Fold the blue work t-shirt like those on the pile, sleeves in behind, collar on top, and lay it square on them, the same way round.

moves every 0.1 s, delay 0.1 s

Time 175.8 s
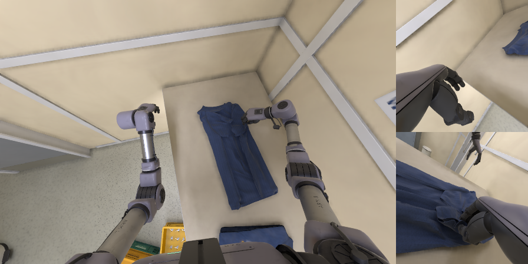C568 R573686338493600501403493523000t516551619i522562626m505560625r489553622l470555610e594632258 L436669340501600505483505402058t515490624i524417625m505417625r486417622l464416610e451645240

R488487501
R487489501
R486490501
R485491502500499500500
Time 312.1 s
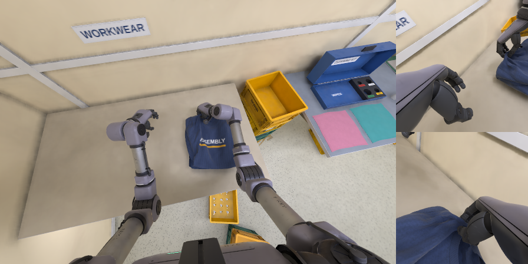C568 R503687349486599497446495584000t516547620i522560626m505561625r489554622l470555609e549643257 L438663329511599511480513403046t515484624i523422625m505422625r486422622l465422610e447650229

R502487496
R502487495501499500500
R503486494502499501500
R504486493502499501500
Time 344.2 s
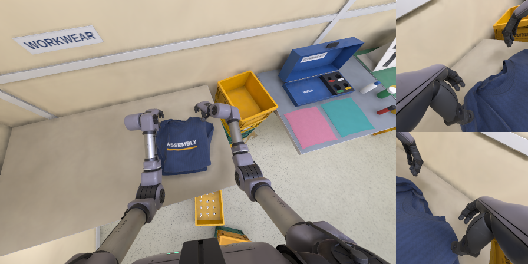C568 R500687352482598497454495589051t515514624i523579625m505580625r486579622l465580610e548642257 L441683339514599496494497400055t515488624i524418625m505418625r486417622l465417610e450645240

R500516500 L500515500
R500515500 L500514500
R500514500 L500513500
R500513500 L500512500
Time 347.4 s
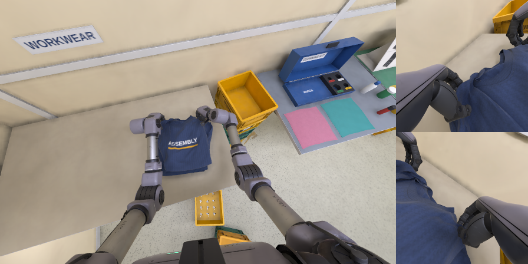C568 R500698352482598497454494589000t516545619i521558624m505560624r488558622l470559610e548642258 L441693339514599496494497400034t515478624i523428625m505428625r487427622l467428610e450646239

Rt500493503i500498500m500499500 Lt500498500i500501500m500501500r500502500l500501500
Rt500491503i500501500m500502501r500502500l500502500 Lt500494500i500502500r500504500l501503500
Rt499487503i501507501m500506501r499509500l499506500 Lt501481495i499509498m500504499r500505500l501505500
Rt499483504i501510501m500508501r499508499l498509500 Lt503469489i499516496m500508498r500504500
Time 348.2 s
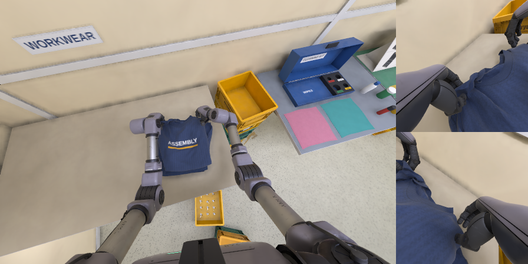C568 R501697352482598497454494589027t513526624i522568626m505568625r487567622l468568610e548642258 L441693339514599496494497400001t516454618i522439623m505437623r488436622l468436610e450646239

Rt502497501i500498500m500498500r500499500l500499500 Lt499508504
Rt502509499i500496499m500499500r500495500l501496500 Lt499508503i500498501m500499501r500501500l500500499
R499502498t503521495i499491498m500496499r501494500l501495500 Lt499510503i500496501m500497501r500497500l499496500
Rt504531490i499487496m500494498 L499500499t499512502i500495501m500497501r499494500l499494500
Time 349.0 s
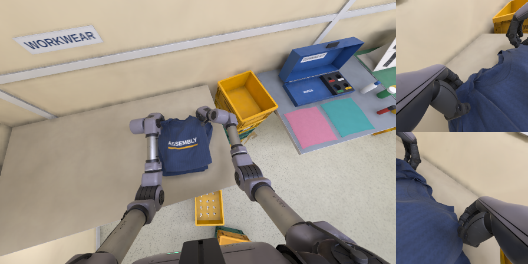C568 R500698351482598497454495589000t515545619i521558624m505561623r488560622l469561610e548642257 L441693339514599496494497400024t515473624i522434626m505434625r487433622l468433609e450646239

R500500499t500496502i500499500r500497500 Lt502484496i499508498m500504499r501506500l501506500
Rt500495502 Lt502478493i499511497m500505498
Rt500495502i500500501m500500501r500498500l500498499 Lt499506502i500498501m500499500r500497500l499498500
Rt500495502i500501501 Lt499511504i500496502m500500501r500499500l500499500
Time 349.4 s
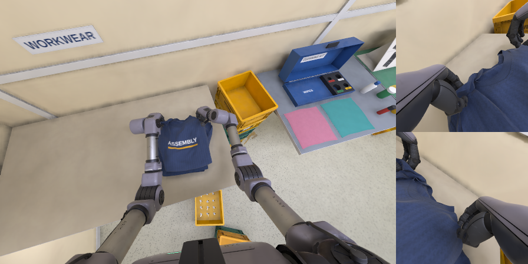C568 R500698351482598497454495589003t515541622i521558624m505561624r488557622l470558610e548642257 L441693339514599496494497400003t516458621i522441624m505438624r488438622l469437609e450646239

Rt500495502r500501500l500501500 Lt500506502i500499501m500500501r500502500l500502500
Rt500494502i500502500r500503500l499503500 Lt501487496i499507498m500504499r501506500l501505500
Rt500493502i500503501r500504500l499505500 Lt500502500i500500499m500501500r500500499l500499500
Rt500497501i500500501m500499500r500501500l500501500 Lt499504502i500500501m500501501r500501500l500500499
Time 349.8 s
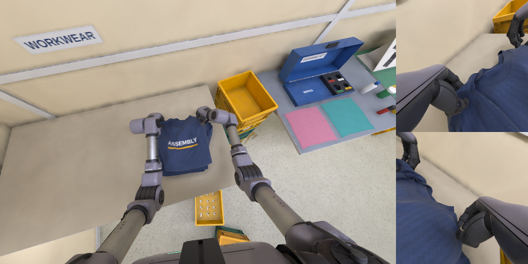C568 R500698351482598497454494589008t515537623i522559625m505561625r488559622l469560609e548642257 L441693339514599496494497400004t516459622i521442624m505439624r488441622l469440610e450646239

R500501499t500502500i500499500r500498500l500498500 Lt500502501i500499500m500500501r500501500l500501500
Rt501513496i499493497m500497499r500495500l501495500 Lt502484494i499508497m500504498r500504500l501504500
Rt502521492i499489496m500494498 Lt500501500i500501500m500501499r500499500l500500501
R500500500t503521491i499489496m500494498 Lt499505502i500497502m500501501r500501500l500501500
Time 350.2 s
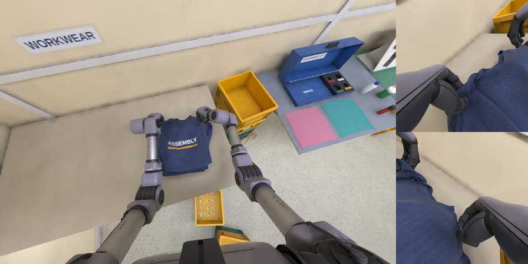C568 R500698351482598497454495589000t515543622i521557624m505558624r488556622l470557609e548642257 L441693339514599496494497400002t516459622i521443624m505441624r488442621l469441610e450646239

R500500500t505528484i499484493m500492497l500499500 L500500500t500501500i500499500m500500501r500502500l500502500
Ri499483492m500493497r500499500l500499500 Lt502479492i499510496m500506498r500504500l501504500
Rt505524486i499484493r500498500l500498500 Lt505464481i498519492m500511495r500503500
Rt506527484i498481492m500493497 Lt505466480i498519492m500511495
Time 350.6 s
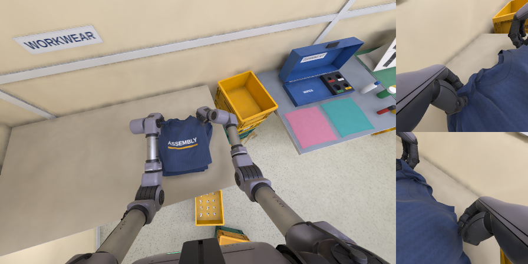C568 R500698351482598497454495589000t514547621i521557624m505556624r489555622l470556609e548643257 L441693339514599496494497400000t516457622i521443624m505443624r488444622l470443610e450646239

Rt507530481i498479490m500491496 Lt505468480i498521491r500501500
Rt507531480i498478490r500499500l500499500 Lt506468480i498522490m500511495r500502500l500501500
Rt507531480m500490496 Ll500502500
Rt507531480r500499500l500499500 Lt506468479i498523489r500502500
Ri498477489r500499500l500499500 Lt506467479m500512494l500502500
Rt507532480r500499500l500499500
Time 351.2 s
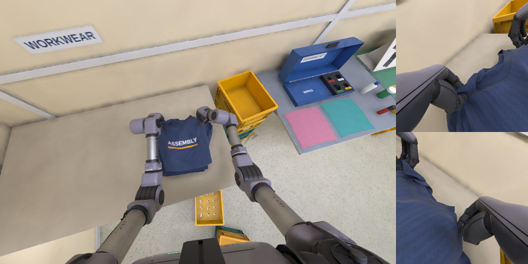C568 R501698351482598497454495589000t513548620i521557625m505556624r489552622l471554609e548642257 L441693339514599496494497400000t515454621i521441625m505443625r489447622l470446610e450646239

Rm500489495 Li498524489
Ri498476489l500499500 Lm500513494r500501500
Rr500499500
hold
hold
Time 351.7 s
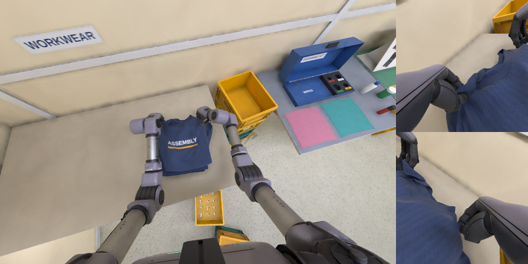C568 R501698351482598497454494589000t512551619i521557625m505555624r489551622l471552609e548642257 L441693339514599496494497400000t515453621i521441625m505443625r489448622l471447610e450646239

hold
Ri498475488
R500498499 L500498499
R500493498l500499500 L500494498501500500500
R501489497 L499490497
R501488498m500489494 L499489497501500500500
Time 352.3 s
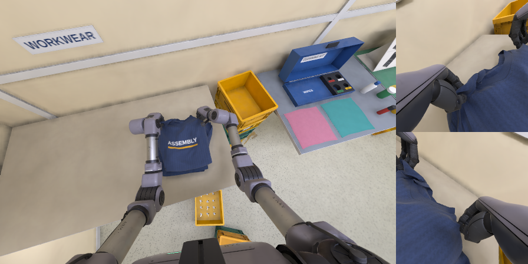C568 R501695350482598497454494589000t512552619i521557626m505555625r489551622l471552609e548643256 L441690338514599497494498400000t515453621i521441625m505443625r489448622l471447610e450647238

R501488499501499501500 L500489498
R502488498 L500489498501500500500
R502488498 L500489498
R501488498 L499489498501500500500
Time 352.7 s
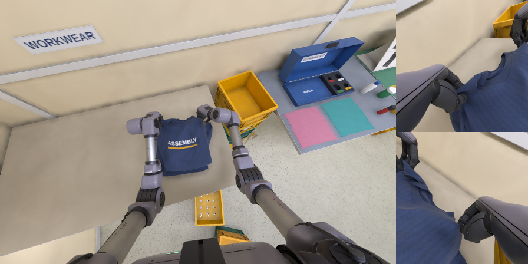C568 R501690349481598498453493588000t512552619i521557625m505556625r489551622l471552609e549644254 L440686337514599499495499400000t515453621i521441625m505443625r489448622l471447610e450647237

R501488498500499500500 L499489498502500500500
R502488498 L500489497
R502488498501499501500 L500489497501500499500
R501488498 L500489498
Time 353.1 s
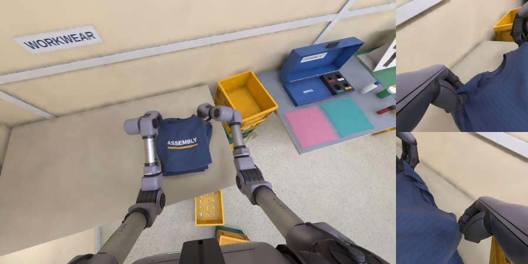C568 R502685349481598498452493588000t512552619i521557625m505556625r489551622l471552609e549644254 L440681336514599501495501400000t515453621i521441625m505443625r489448622l471447610e451647236

R501488498 L499489498501500500500
R501488498 L499489498
R501491499 L500491498501499500500
R501496499
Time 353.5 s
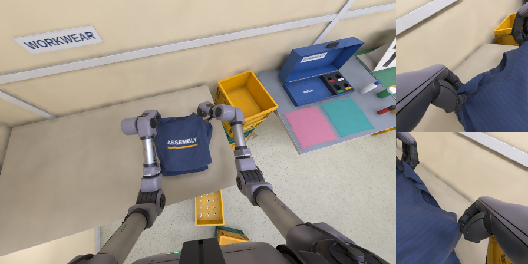C568 R502680348481598498452492587000t512552619i521557625m505556625r489551622l471552609e550645253 L440676336514599503495503400000t515453621i521441625m505443625r489448622l471447610e451648235

L500499500500500500500
R500500500
R499500501501500500500
hold
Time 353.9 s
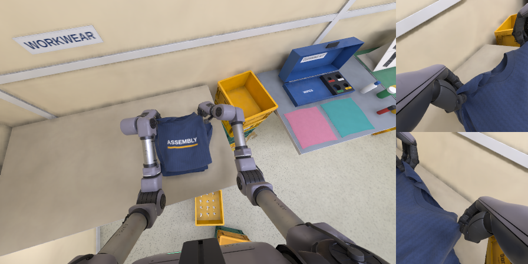C568 R502680348481598499452492587000t512552619i521557625m505556625r489551622l471552609e550645253 L440676336514599503495503400000t515453621i521441625m505443625r489448622l471447610e451648235

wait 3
L501500500
L507499501500502499500
L513498503500503498500
L515498504500503498500
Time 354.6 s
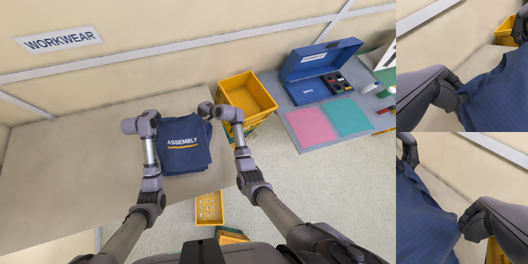C568 R502680348481598499452491587000t512552619i521557625m505556625r489551622l471552609e550645253 L441676336515599503494503400000t515453621i521441625m505443625r489448622l471447610e452648235

L515498504500503499500
L514498503500503499500
L512498503500503498500
L511499503500503498500
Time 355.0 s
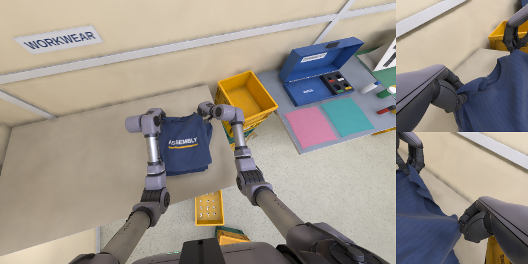C568 R502680348481598499452491587000t512552619i521557625m505556625r489551622l471552609e550645253 L448675337517598502489504401000t515453621i521441625m505443625r489448622l471447610e456646237

L510500503500503498500
L509500503500503498500
L507500502499503498500
L506502502499503499500
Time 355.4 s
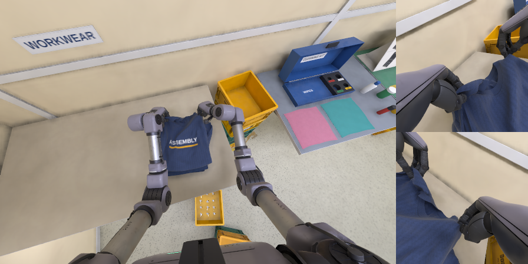C568 R502680348481598499452491587000t512552619i521557625m505556625r489551622l471552609e550645253 L453675338520598500485504401000t515453621i521441625m505443625r489448622l471447610e457645239

L505505502
L504509502500501500500
L504512503499501500500
L503514503499502500500
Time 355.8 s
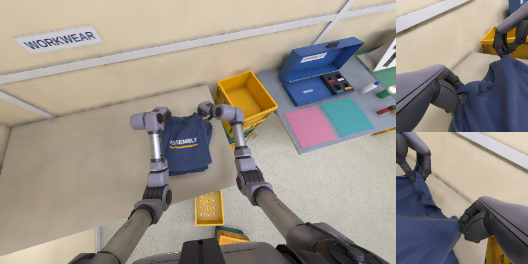C568 R502680348481598499452491587000t512552619i521557625m505556625r489551622l471552609e550645253 L455677339521598499482503402000t515453621i521441625m505443625r489448622l471447610e457645239

L503516503
L502517502500501500500
L502517503499501500500
L502515503499501500500
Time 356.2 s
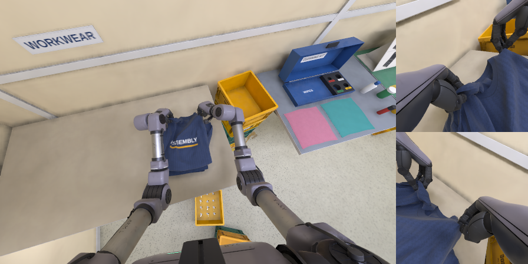C568 R502680348481598499452491587000t512552619i521557625m505556625r489551622l471552609e550645253 L456685340521598497480502402000t515453621i521441625m505443625r489448622l471447610e457644241

L502512503500501500500
L502509503500501500500
L502506503499501501500
L501503503t504476487i498519492m500510496r500499500l500499500
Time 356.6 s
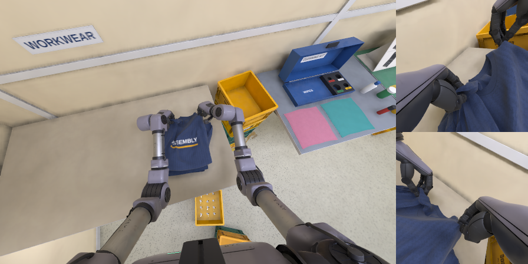C568 R502680348481598499452491587000t512552619i521557625m505556625r489551622l471552609e550645253 L457690342521598496478500402000t515453621i521441625m505443625r489448622l471447610e456644242

L501501502500501500500t501495498i499509497m500504498r500495500l499496500
L501500502t500512503i500499500m500496500r499491500l498490500
L501500503i500501500m500499500r500495500l499495500
L501499503t500515503i500497500m500495500r500495500l499495500
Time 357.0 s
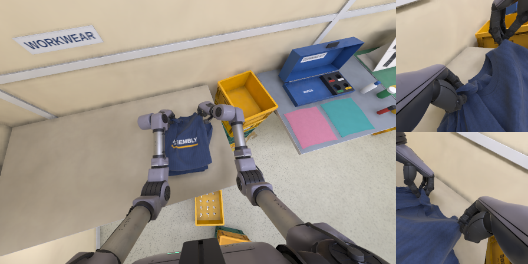C568 R502680348481598499452491587000t512552619i521557625m505556625r489551622l471552609e550645253 L457690343520598495477500403002t515459623i521442625m505442625r488442622l469440610e456643243

L501499503t500507501i500498500m500498500r500498500l500499500
L500499503t500505500i500495500m500496500r500495500l499496500
L500499503t500501500i500498500m500499500r500498500l500498500
L500499503t500503500i500495500m500496500r500495500l499496500
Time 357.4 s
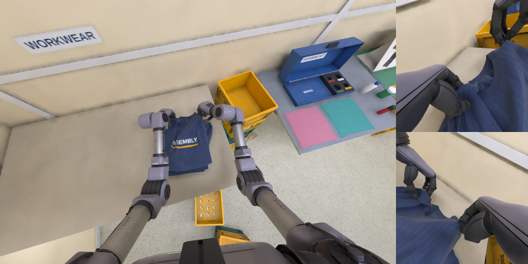C568 R502680348481598499452491587000t512552619i521557625m505556625r489551622l471552609e550645253 L458690344520598495477500403016t515469624i522438625m505438625r488438622l469437610e456642245

L501500502t500502500i500498500m500498500r500498500l500498500
L501500502t500505500i500495500m500495500r500495500l499495500
L500499502t500502500i500498500m500498500r500498500l500498500
Lt500504500i500496500m500495500r500496500l499496500
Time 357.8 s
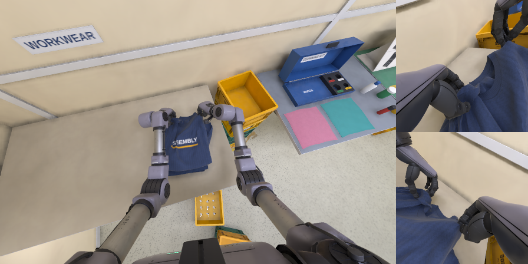C568 R502680348481598499452491587000t512552619i521557625m505556625r489551622l471552609e550645253 L458690345520598495477500403022t515472624i522435625m505435625r488434622l468433610e456642245

L499498501t500501500i500498500m500498500r500499500l500499500
L499495501t500505500i500495500m500495500r500496500l499496500
L499491501t500502500i500498500m500499500r500498500l500498500
L498489500t500505500i500496500m500496500r500495500l499495500
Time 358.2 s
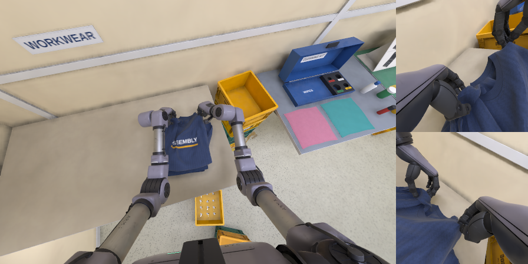C568 R502680348481598499452491587000t512552619i521557625m505556625r489551622l471552609e550645253 L457688345520598495477500403029t515475624i522431625m505431625r487431622l467430610e456642246

L497488499t500507500i501494500m500494500r499493500l499493500
L496488499500498501500t500510500i501491500m500491500r499491500l498491500
L495489498500497501500t500501500i500499500m500499500r500499500l500500499
L493490497500497501500t500501500i500499500m500499500r500499500l500500499
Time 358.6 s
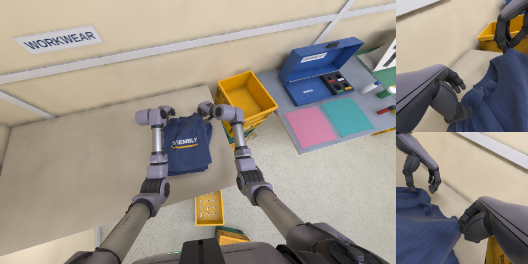C568 R502680348481598499452491587000t512552619i521557625m505556625r489551622l471552609e550645253 L456683345520598496478500402044t515483624i523423625m505424625r487423622l465422610e456642246

L491491497500498502500t500503500i500497500m500497500r500497500l499497500
L489492496500498502500
L488492495500497502500t500501500i500499500m500499500r500499500l500499500
R500500499 L486492494500497502500t500502500i500499500m500498500r500499500l500499500
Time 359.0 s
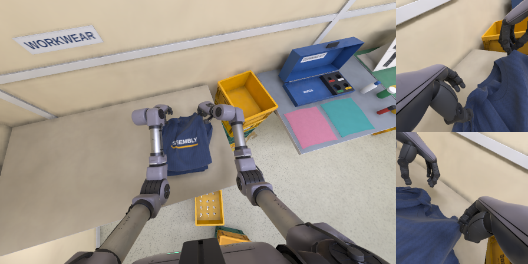C568 R502680348481598499452491587000t512552619i521557625m505556625r489551622l471552609e550645253 L452679344517598497483500401051t515486624i523420625m505420625r486419622l465419610e455643244

L484492494501498502500t500501500m500499500l500499500
L482492493501498502500
L483493493500497502500
L490496496
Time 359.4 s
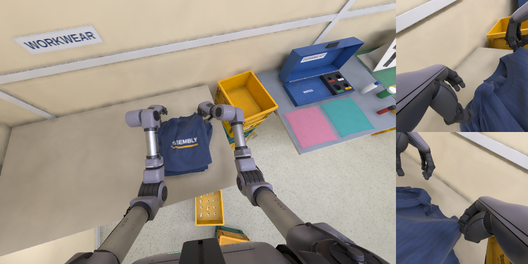C568 R502680348481598499452491587000t512552619i521557625m505556625r489551622l471552609e550645253 L445676341515599499486501401053t515487624i524420625m505419625r486419622l465418610e453644242

hold
L500500500
hold
hold
L499506500500499500500t500499500r500501500l500501500
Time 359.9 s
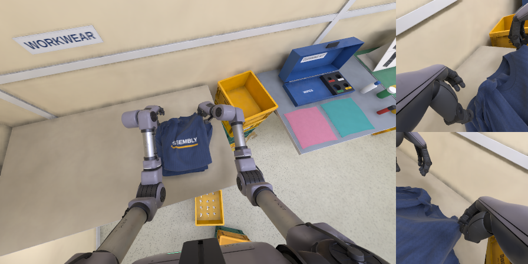C568 R502680348481598499452491587000t512552619i521557625m505556625r489551622l471552609e550645253 L443675340514599499488500401053t515487624i524419625m505419625r486419622l465418610e451645241

L497511500500497500500t500498500i500502500m500501500r500502500
L497514499500496500500t500495500l500502500
L498513499500497500500t501487499i500506500m500503500r500502500l501503500
L498513499500497500500t500499500i500502500r500502500l500502500
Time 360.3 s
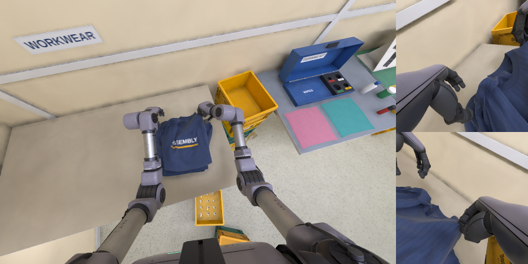C568 R502680348481598499452491587000t512552619i521557625m505556625r489551622l471552609e550645253 L442679340514599499491500400050t515485624i523421625m505420625r486421622l465419610e451645240

L498513500500496500500t500494499i500504500m500503500r500503500l501503500
L499513500500496500500t499504500i500500501r500502500
L499512500500497500500i500500501
L499512500i500499500
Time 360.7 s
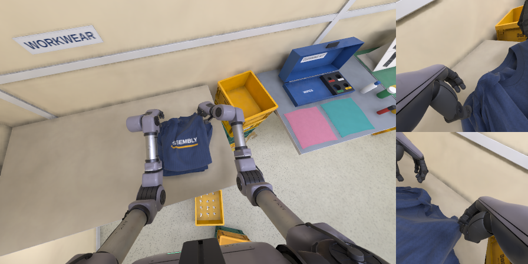C568 R502680348481598499452491587000t512552619i521557625m505556625r489551622l471552609e550645253 L441684340514599499497500400040t515479624i523425625m505423625r487423622l466423610e451646239

L500512500
L500513500
L500513500
L500512500
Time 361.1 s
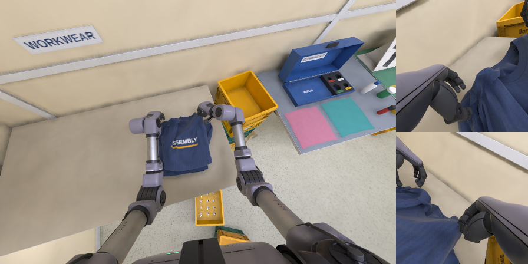C568 R502680348481598499452491587000t512552619i521557625m505556625r489551622l471552609e550645253 L441690340514599499498500400044t515482624i523424625m505423625r487423622l466423610e451646238

L500511499
L500508500
L500506500
hold
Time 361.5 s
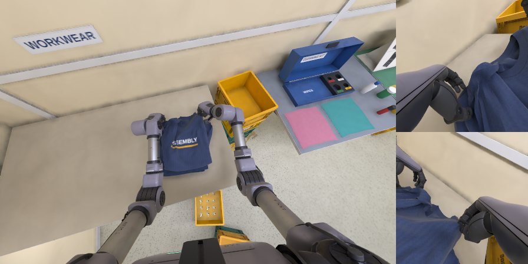C568 R502680348481598499452491587000t512552619i521557625m505556625r489551622l471552609e550645253 L441694340514599499498500400044t515482624i523424625m505423625r487423622l466423610e451646238

hold
Lt500499500i500502500m500501500r500502500l500501500
Lt501496500r500504500l501504500
Lt501486498i499508499m500504499r500506500l501505500
Lt500500501i500501500m500500501r500501500l500501500
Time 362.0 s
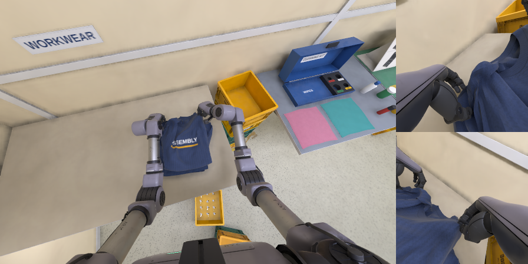C568 R502680348481598499452491587000t512552619i521557625m505556625r489551622l471552609e550645253 L441695340514599500498500400041t515481624i523425625m505424625r487425622l466425610e451647238

Lt500492499i500506499m500503500r500502500l500502500
Lt500504501i500499500m500500501r500499500l500500499
Lt500501500i500501500m500504500r500502500l500502500
Lt500499500i500501500m500501500r500504500l501504500
